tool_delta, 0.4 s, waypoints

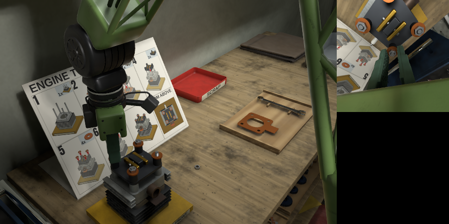R -115 442 520, 0 100 0, 28 0 -96, 19. Base. Camera 614, -1 54 84, 100 1 0

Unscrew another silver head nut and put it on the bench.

R500499502500500500481 B500500500
